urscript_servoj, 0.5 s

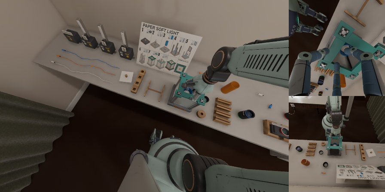R joints -12 -2 131 -3 44 13, 312 65 220, 1 0 -100, 100 2 1, 46, tips 0 -31 146, 26 15 147, -27 15 147. Torso joints 278. Base. Camera 24 230 702, 34 13 -93, 37 -93 0
servoj([-0.2094, -0.0385, 2.2781, -0.0485, 0.7595, 0.2273])
rq_move(173)
set_thumb([0.000, -0.031, 0.146])
set_index([0.026, 0.015, 0.147])
set_middle([-0.027, 0.015, 0.147])
set_torso([0.278])
set_base([0.000, 0.000, 0.0000])

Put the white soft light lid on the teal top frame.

servoj([-0.4733, 0.0746, 2.1302, -0.0931, 0.8110, 0.5176])
rq_move(181)
set_thumb([0.000, -0.029, 0.146])
set_index([0.025, 0.014, 0.147])
set_middle([-0.025, 0.015, 0.147])
set_base([0.000, 0.000, 0.0002])
